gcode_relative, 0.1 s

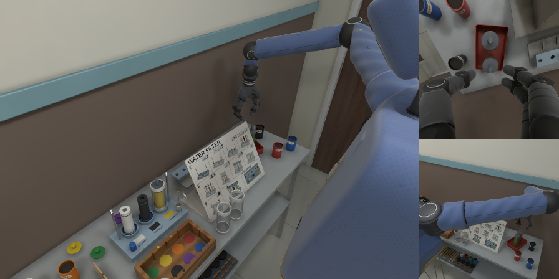R 777 -549 1061, -1 0 -100, 33 94 0, 55, tips 0 -39 176, 15 38 177, -15 39 178. Base. Camera 51 558 1822, 54 -60 -58, -74 -68 2

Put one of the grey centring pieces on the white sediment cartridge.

G91 G1 X0.0 Y0.1 Z-11.1 A0.0 B0.0 C0.0 S52.8
M100 (thumb) 0.0 1.6 0.0
M100 (index) 0.0 -2.3 0.0
M100 (middle) 0.0 -2.3 0.0
